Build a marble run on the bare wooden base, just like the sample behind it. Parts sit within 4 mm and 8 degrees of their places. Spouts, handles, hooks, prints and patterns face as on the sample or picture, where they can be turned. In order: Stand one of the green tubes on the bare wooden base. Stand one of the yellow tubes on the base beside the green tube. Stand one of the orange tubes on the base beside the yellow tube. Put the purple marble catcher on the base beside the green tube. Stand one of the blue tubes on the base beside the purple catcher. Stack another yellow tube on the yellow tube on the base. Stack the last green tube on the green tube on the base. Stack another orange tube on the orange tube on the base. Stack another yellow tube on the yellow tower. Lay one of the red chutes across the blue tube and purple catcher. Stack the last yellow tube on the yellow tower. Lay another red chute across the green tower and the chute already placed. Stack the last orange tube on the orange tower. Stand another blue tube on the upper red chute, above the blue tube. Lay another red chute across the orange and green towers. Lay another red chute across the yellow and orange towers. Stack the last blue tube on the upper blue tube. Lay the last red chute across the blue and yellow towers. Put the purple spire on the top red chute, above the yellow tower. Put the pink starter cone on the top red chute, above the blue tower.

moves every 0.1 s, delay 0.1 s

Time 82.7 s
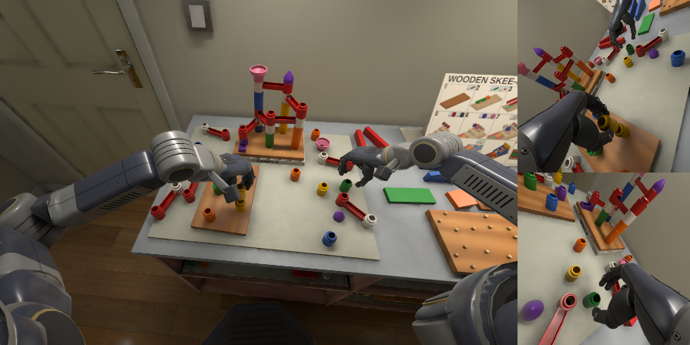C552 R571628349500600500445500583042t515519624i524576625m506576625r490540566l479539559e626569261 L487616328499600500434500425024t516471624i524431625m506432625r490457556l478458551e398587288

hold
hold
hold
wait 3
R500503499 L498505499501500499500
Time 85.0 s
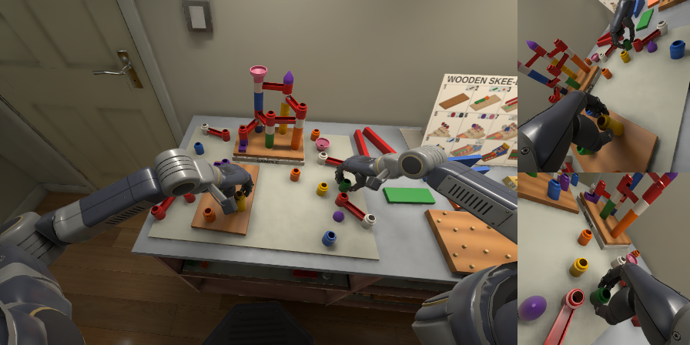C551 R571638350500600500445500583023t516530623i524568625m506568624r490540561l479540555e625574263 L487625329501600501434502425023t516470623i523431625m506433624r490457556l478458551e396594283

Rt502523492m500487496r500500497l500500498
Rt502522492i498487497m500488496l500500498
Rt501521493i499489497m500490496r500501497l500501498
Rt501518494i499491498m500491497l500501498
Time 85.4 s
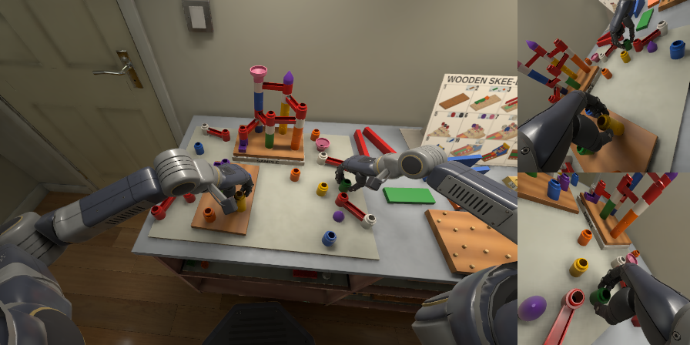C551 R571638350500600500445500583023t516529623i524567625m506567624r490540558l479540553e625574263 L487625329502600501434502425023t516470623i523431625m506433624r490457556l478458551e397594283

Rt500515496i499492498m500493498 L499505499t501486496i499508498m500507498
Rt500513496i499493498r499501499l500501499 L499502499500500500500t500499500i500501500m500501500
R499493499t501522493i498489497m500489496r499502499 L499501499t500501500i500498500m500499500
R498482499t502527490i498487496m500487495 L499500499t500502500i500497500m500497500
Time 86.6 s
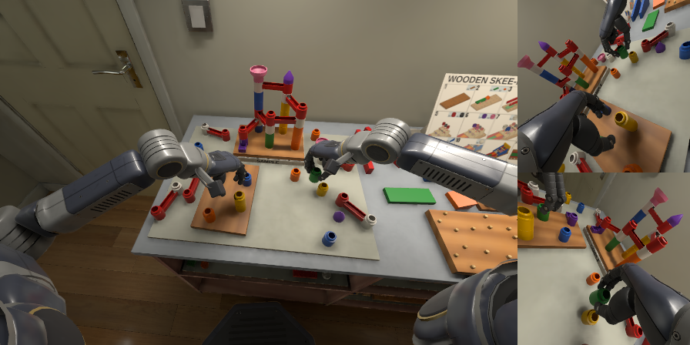C552 R537621347501600500445500583023t515529624i524567625m506567625r490543556l478542551e618563284 L477618336501600501434502425042t515481624i523425625m506425625r490460562l478460557e392588281

R445494497e471501543 L462504534500500500500r500500502
R445493496e465500543 L462506534r500500502
R445493496501500501500e460499541 L462506533r500500502
R445494496e457499538 L462506533500500501500r500500502
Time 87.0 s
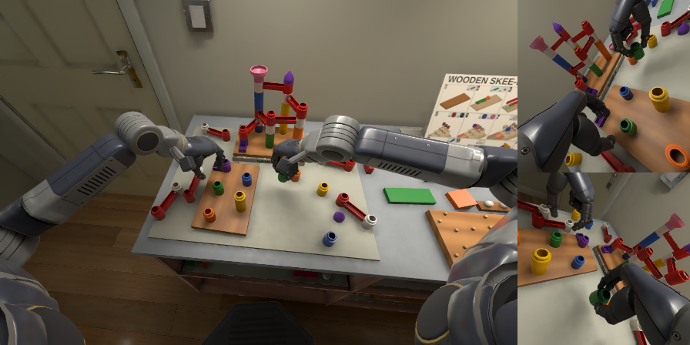C552 R513618345500600500445500583023t515529624i524567625m506567625r490543556l478542551e604563302 L461620351501600500434501425042t515481624i523425625m506425625r490460565l479461559e390587277

R445493496 L463506533
R446493497 L463506533
R447494497e450498526 L464506532
R448495496e448495522 L466507531
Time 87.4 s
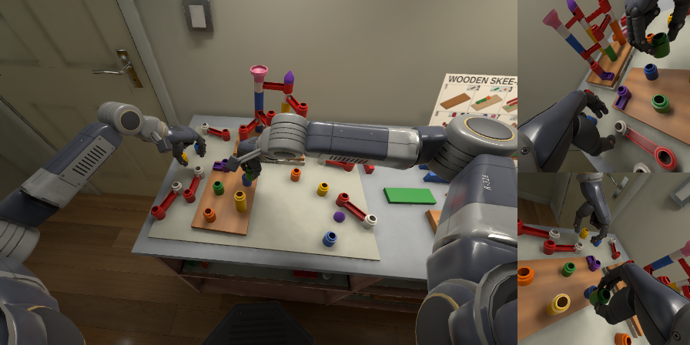C552 R489616344500600500445500583023t515529624i524567625m506567625r490543556l478542551e583563316 L444624366501600500434501425042t515481624i523425625m506425625r490460566l479461559e391586280

R454496496 L470507527
R462498496 L476507521500500501500
R472500498 L484506515
R484504498 L492507508
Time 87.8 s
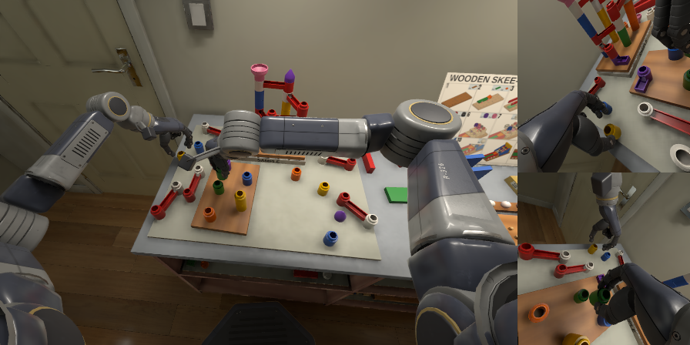C552 R472614343500600500445500583023t515529624i524567625m506567625r490543556l478542551e566561321 L433626376500600500433500425042t515481624i523425625m506425625r490460566l479461559e394585284

R493504498 L496505503e503498503
R498502499 L499502501
hold
R501500499
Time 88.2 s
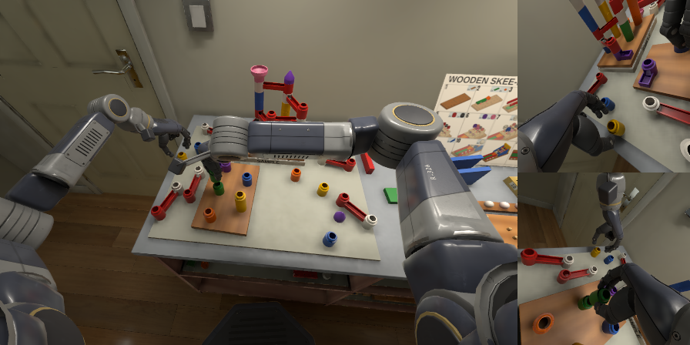C552 R469616343500600500445500583023t515529624i524567625m506567625r490543556l478542551e564563321 L432628377500600500434500425042t515481624i523425625m506425625r490460566l479461559e394585285

hold
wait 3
R503499499 L503499499
hold
hold
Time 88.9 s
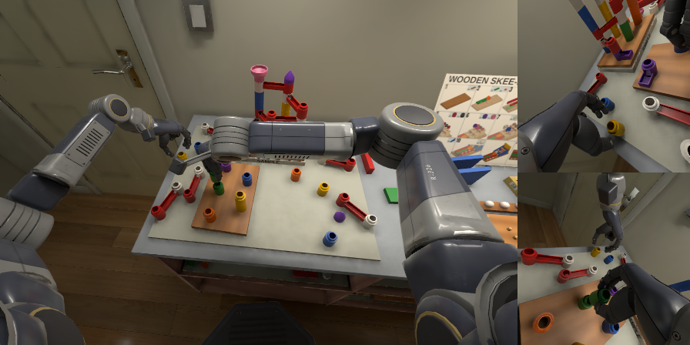C552 R470616343500600500445500583023t515529624i524567625m506567625r490543556l478542551e564563321 L432628377500600500434500425042t515481624i523425625m506425625r490460566l479461559e395585285

L501499498
Ri497485495m500485493
hold
L501499499
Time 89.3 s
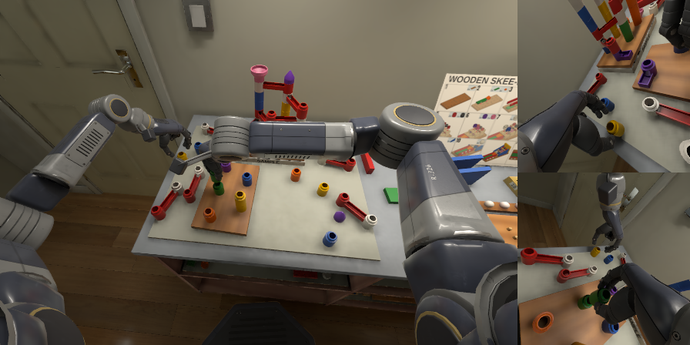C552 R470616343500600500445500583023t515529624i523567625m506567625r490543556l478542551e564563321 L432628377500600500434500425042t515481624i523425625m506425625r490460566l479461559e394585285

hold
hold
R501504498
R500509497501500500500
R500511497
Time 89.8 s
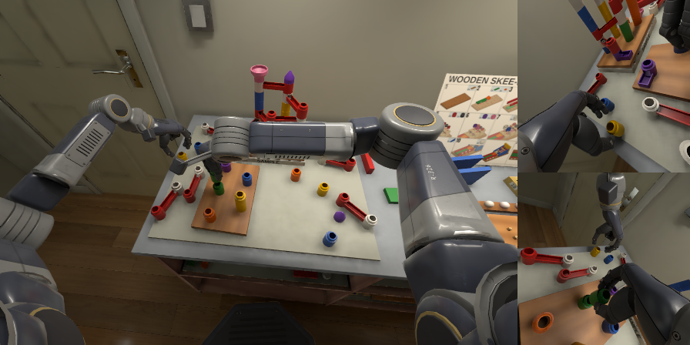C552 R470618342500600501445499583023t516529624i523567625m506567625r490543556l478542551e564564321 L432628377500600500434500425042t515481624i523425625m506425625r490460566l479461559e394585285

R501511498501500500500
R501510499
R501508499e498501500
R501508499
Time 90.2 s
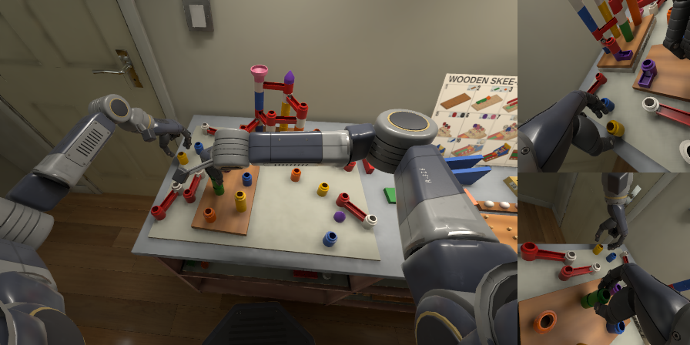C552 R470622342500600502445499583023t516529624i523567625m506567625r490543556l478542551e564566321 L432628377500600500434500425042t515481624i523425625m506425625r490460566l479461559e394585285

R501508499
R502510498499500499500
R503510498
R503508498
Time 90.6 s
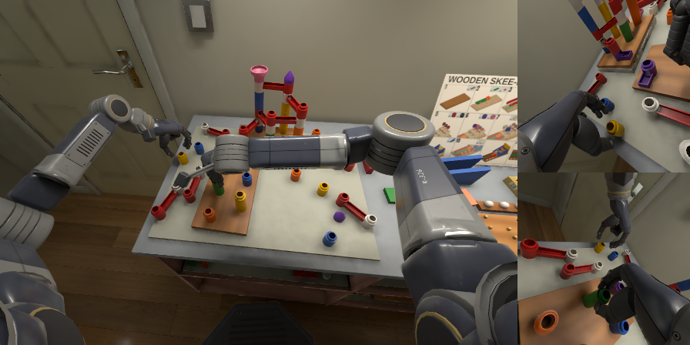C552 R469625342500600502445499583023t516529624i523567625m506567625r490543556l478542551e563567321 L432628377500600500434500425042t515481624i523425625m506425625r490460566l479461559e394585285

hold
hold
R502504499t501521493i499488497m500489496
R501501499500501500500t500507498i500496499m500496499
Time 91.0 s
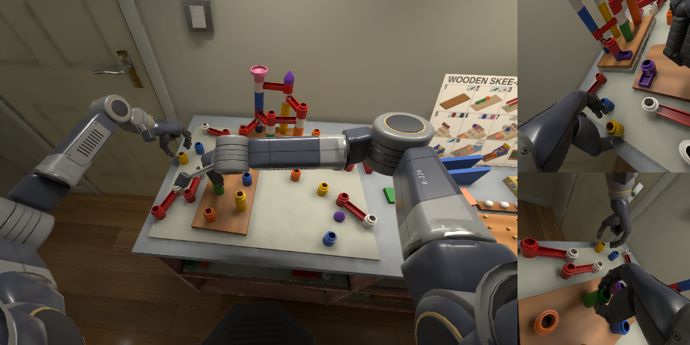C552 R470625343500600502445499583023t516529624i524567625m506567624r490543556l478542551e563567321 L432628377500600500434500425042t515481624i523425625m506425625r490460566l479461559e395585285

R501500499t500499500i500501500m500501500
R501499498t500498500i499502500m500502500
R501498498t500498500i499504500m500503500
R501496499t500497500i500504500m500504500
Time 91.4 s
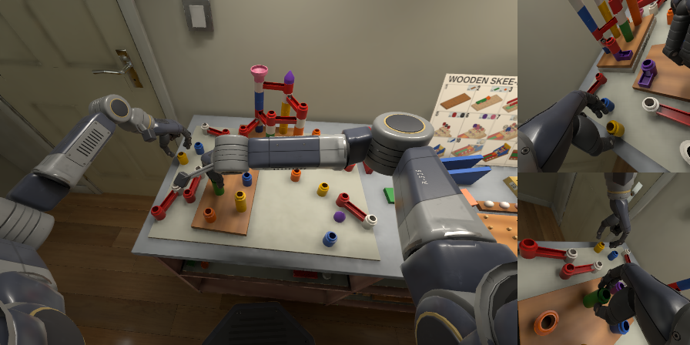C552 R470625342500600502445499584028t515526624i523570625m506570625r490543556l478542551e563567321 L432628377500600500434500425042t515481624i523425625m506425625r490460566l479461559e394585285

R501487499t500492500i500508500m500508500r500500503l500500503
R503478499i500505500m500506500r500499504l500499503
R510472501500498500500i500502500m500502500r500498507l501498506e510484499
R520472504500497500500r500499504l501499503e521482497 Le501499502
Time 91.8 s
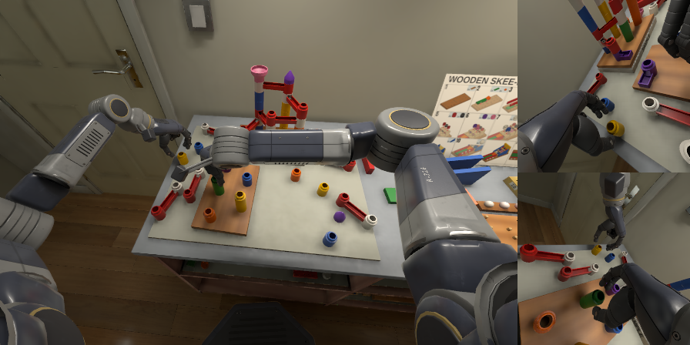C552 R471618342500600502444499583042t515519624i523576625m506576625r490541560l478540555e566564321 L432629377500600500434500425042t515481624i523425625m506425625r490460566l479461559e395586284

R534485508500496500500r500501503l500500503e533491493
R544502511499495500500r500500502l500500502e545506487
R549508513499494500500r500500502e546507483
R549511512500494500500e546508479
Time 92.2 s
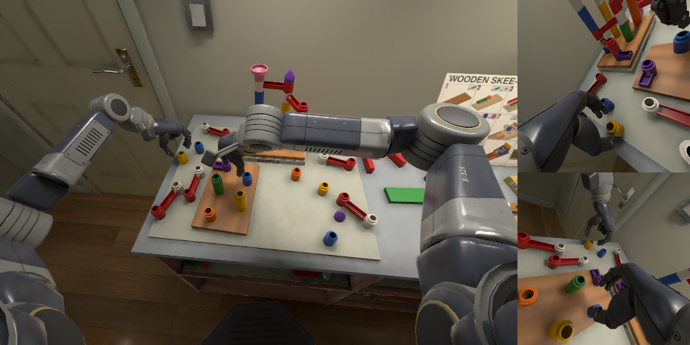C552 R488614347500600501438499579042t515519624i523576625m506575625r490541564l478540558e583561316 L432628377500600500434500425042t515481624i523425625m506425625r490460566l479461559e394585285

R549512511500494500500r500499501l501500501e541510477
R548511511499494500500r500499501e539507475
R548512511499494500500e535507474
R548510512500494500500r500500501l500499501e530507474
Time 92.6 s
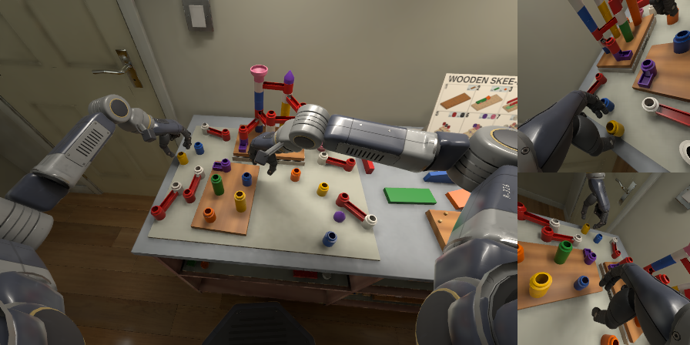C552 R509620353500600501432499573042t515519624i523576625m506575625r490540565l479540559e601565305 L432628377500600500434500425042t515481624i523425625m506425625r490460566l479461559e394585285

R546510512500495500500e526508475
R543510511499495500500e519509479
R535510508499496499500e513509484
R526510506500497499500e509508488
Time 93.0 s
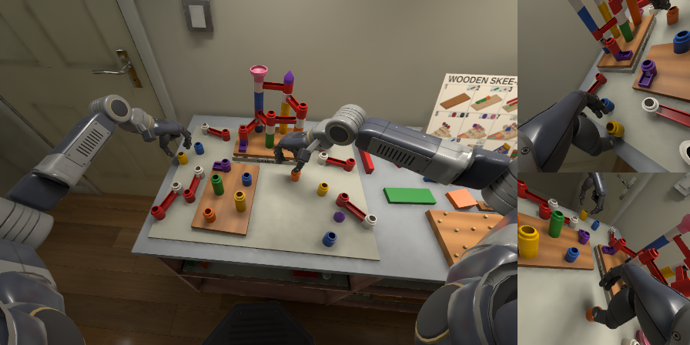C552 R527625358500600500427500568042t515519624i523576625m506575625r490540566l478539560e610569295 L432628377500600500434500425042t515481624i523425625m506425625r490460566l479461559e394585285

R516510503
R508508501
R502505500
R501502500
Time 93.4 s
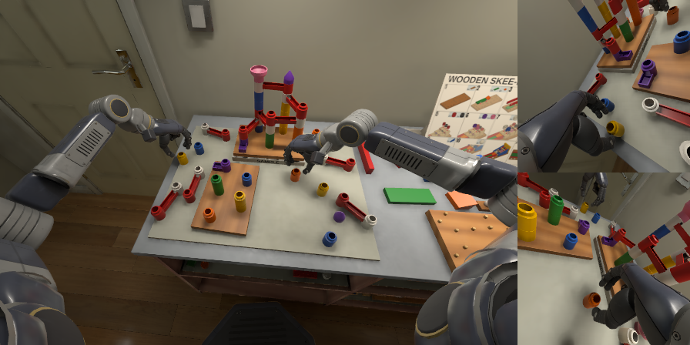C552 R532628360500600500426500567042t515519624i523576625m506575625r490540566l478539560e611571293 L432628377500600500434500425042t515481624i523425625m506425625r490460566l479461559e394585285

hold
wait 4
R499499499
hold
R499499499
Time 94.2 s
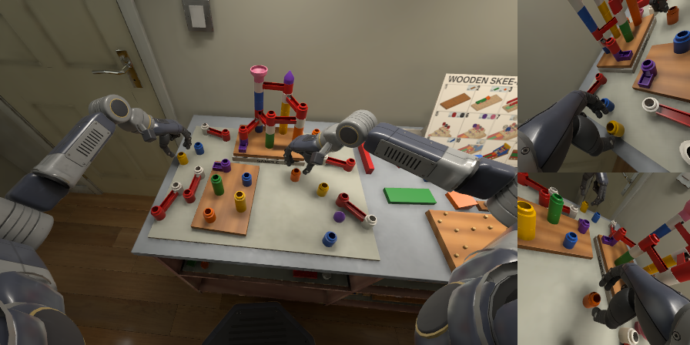C552 R531628360500600500426500567042t515519624i523576625m506575625r490540566l478539560e611571293 L432628377500600500434500425042t515481624i523425625m506425625r490460566l479461559e394585285

hold
hold
R500503499500499500500
R499507499500499501500
R499510499500499501500
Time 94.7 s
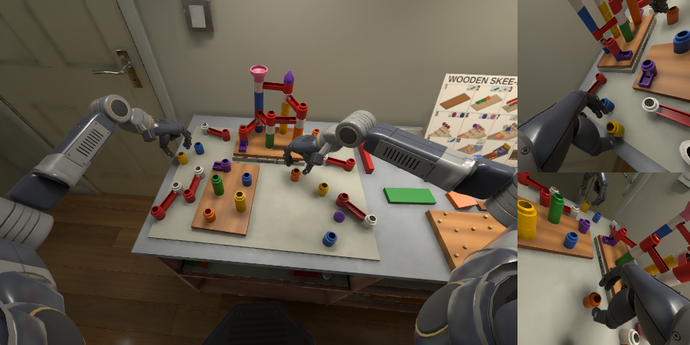C552 R531630360500600500425500566042t515519624i523576625m506575625r490540566l478539560e611572293 L432628377500600500434500425042t515481624i523425625m506425625r490460566l479461559e394585285

R500512499
R500514499
R500513499t500502500i500498500m500498500
R500510499t500506500i500497500r500500499l501500499e498504501
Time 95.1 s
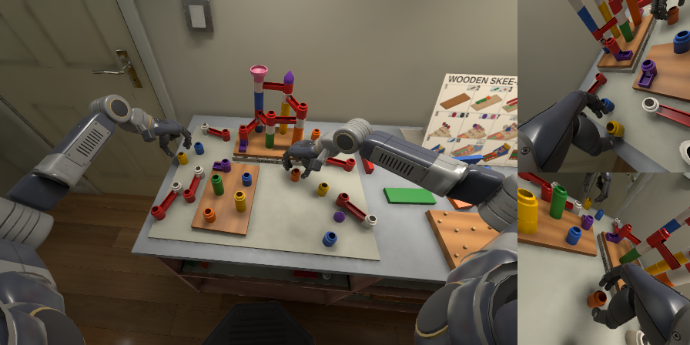C552 R531636360500600500425500566041t515519624i523575625m506575625r490540566l478539560e610576293 L432628377500600500434500425042t515481624i523425625m506425625r490460566l479461559e394585285

R500506499t500502500i500498500r500499500l501500500e499499502
R500503499t500507500i500497500m500497500r500500499l500500499e499499502
Rt500498500i500501500m500501500r500500501l500501500e499501501
Ri500501500m500500501
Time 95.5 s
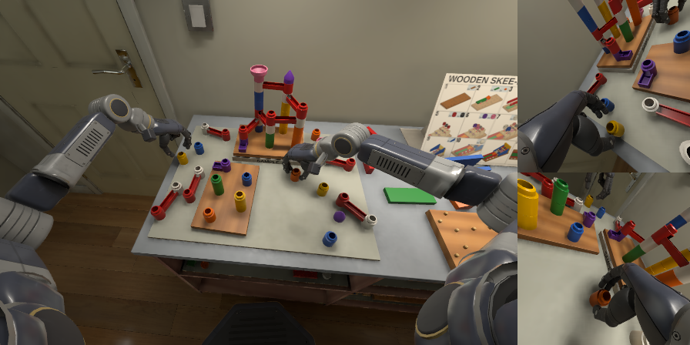C552 R531637360500600500425500566033t516524624i523572625m506572625r490540566l479539559e610576293 L432628377500600500434500425042t515481624i523425625m506425625r490460566l479461559e394585285

Rt499500500i500499500m500499500r500500501
Rt500508499i500495499m500496499r500500498l500500499
Rt500502500i500499500m500498499r500500499l500499500
Rt501509499i500495500m500494499r500500498l500500499
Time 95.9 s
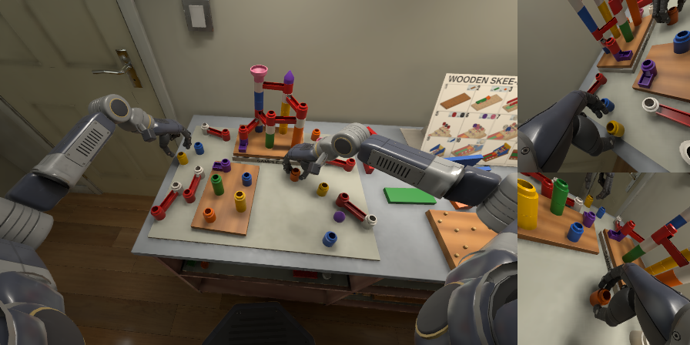C552 R531637360500600500425500566029t515526623i523570625m506570624r490540565l478539559e610576293 L432628377500600500434500425042t515481624i523425625m506425625r490460566l479461559e394585285

Rt500498501i500501501m500501501r500500501l500500501
Rt501508498i500496499m500497499r500500499l501500499
Rt501517495i499492498m500492497r500500497l501500497
hold
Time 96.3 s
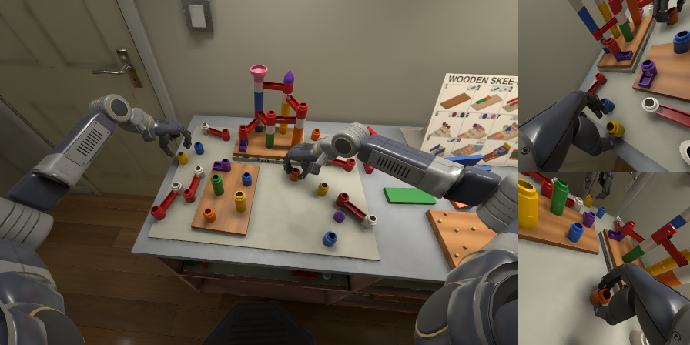C552 R531637360500600500425500566025t516529623i524568625m506569624r490540564l479539558e610576293 L432628377500600500434500425042t515481624i523425625m506425625r490460566l479461559e394585285

Rt501514496r500500497
Rt501514496r500500497l501501498
R500493499t501517495i499491498m500490497l501501498
R500482499r500500497l500501498
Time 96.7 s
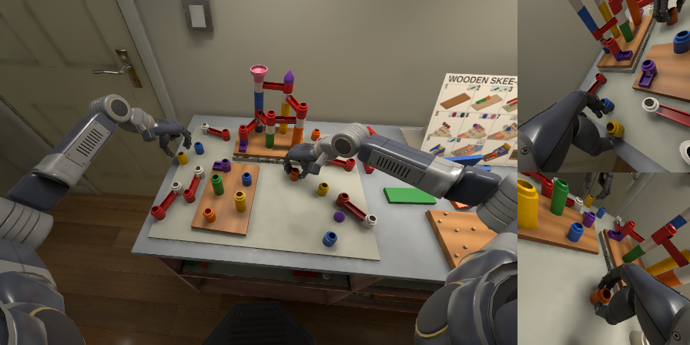C552 R531636360500600500425500566024t516529623i524568625m506568624r490540560l479540555e610575293 L432628377500600500434500425042t515481624i523425625m506425625r490460566l479461559e394585285

R498468497
R494457495t501518495i499491498r500501497l500500498e501477505
R485455490e498474508
R472461482e492476513
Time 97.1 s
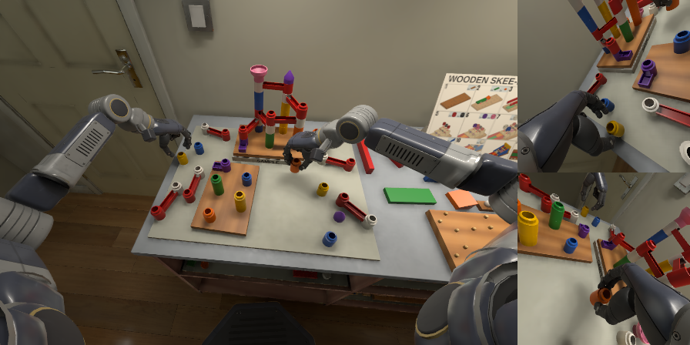C552 R528620358500600500425500566024t515529624i524567625m507568624r490541557l479540552e611567294 L432628377500600500434500425042t515481624i523425625m506425625r490460566l479461559e394585285

R463472477r500501499l500501499e488481516
R457483473e482486520
R454490472m499490497r499502499l500501499e477488523
R453495471e472490525
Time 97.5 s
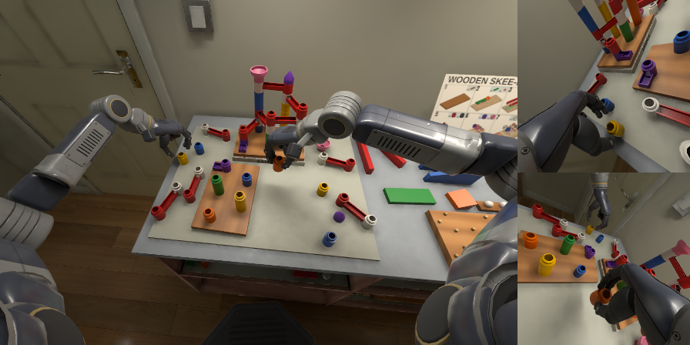C552 R510612347500600500425500566024t515529624i524567625m506568624r490542556l478541551e604559303 L432628377500600500434500425042t515481624i523425625m506425625r490460566l479461559e394585285

R454495471t502518494
R454495471
R454495471
R454496471e455495523
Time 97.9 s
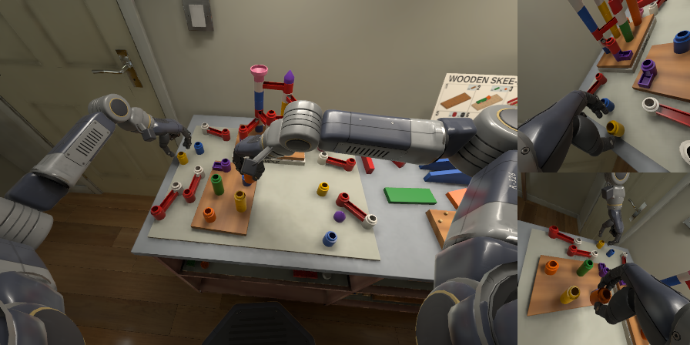C552 R490609334500600500425500566023t516529624i524568625m506568625r490543556l478542551e589557313 L432628377500600500434500425042t515481624i523425625m506425625r490460566l479461559e394585285

R454498471e454494520 Le502500501
R456501472e452496516
R462506476
R471510482
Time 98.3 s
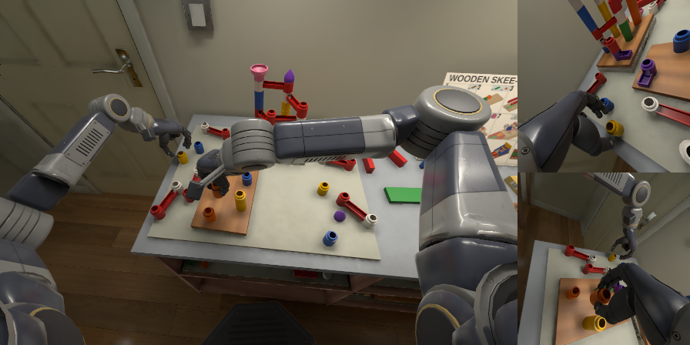C552 R471609323500600500425500566023t516529624i524568625m506568625r490543556l478542551e569553320 L432627377500600500434500425042t515481624i523425625m506425625r490460566l479461559e394584285

R483514488
R493514493
R499509497
R501504499
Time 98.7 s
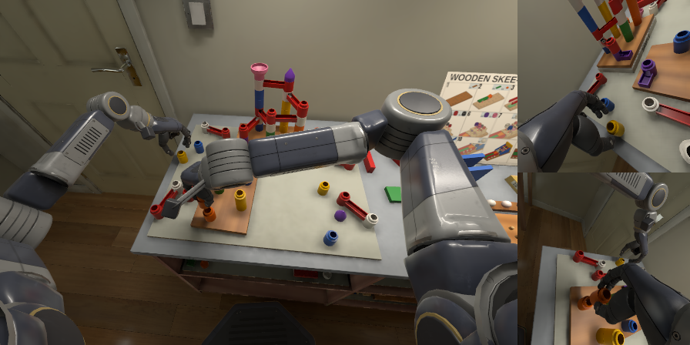C552 R466614319500600500425500566023t516529624i524568625m506568625r490543556l478542551e563557321 L432627377500600500434500425042t515481624i523425625m506425625r490460566l479461559e394584285

R501501499
hold
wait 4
R502499500
hold
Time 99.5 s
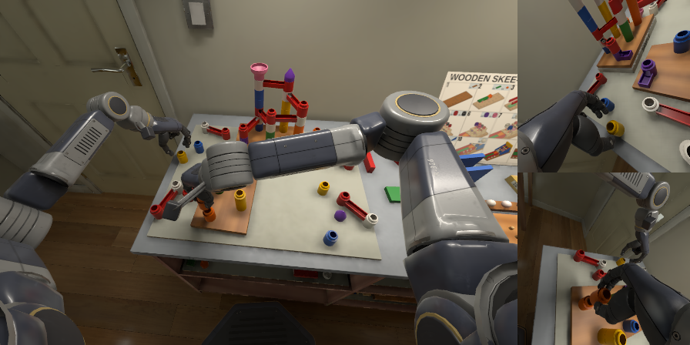C552 R466615319500600500425500566023t516529624i524568625m506568625r490543556l478542551e563558321 L432627377500600500434500425042t515481624i523425625m506425625r490460566l479461559e394584285

hold
hold
R501500499
hold
Rt500518494
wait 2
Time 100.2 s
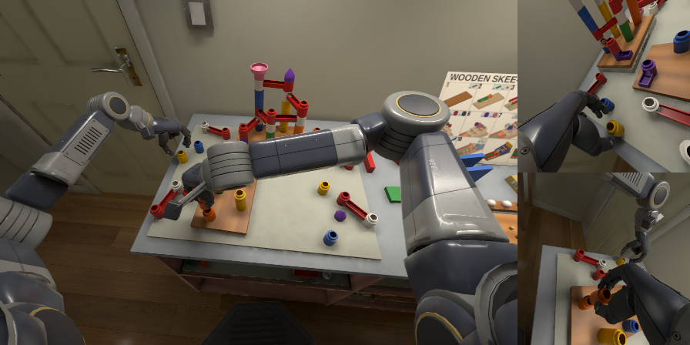C552 R466615320500600500425500566023t515529623i524568625m506568625r490543556l478542551e563558321 L432627377500600500434500425042t515481624i523425625m506425625r490460566l479461559e394584285

R502504497501500501500 L501502500
R502508496 L501506501
R502510497 L501510500
R502511498 L501512499
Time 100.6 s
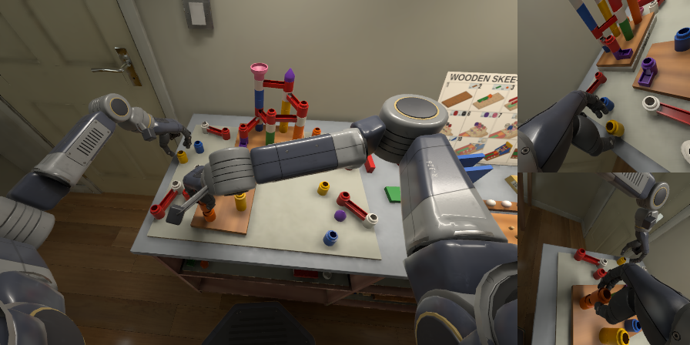C552 R466618319499600500425499566023t515530623i524567625m506568625r490543556l478542551e563560321 L432629378500600500434500425042t515481624i523425625m506425625r490460566l479461559e395586285

R502510498501500500500 L501513498
R501508498 L501512499t500498500i500502500m501502500
R501507499 L500509499t500494500
R501508499 L501506499t500498500i500502500
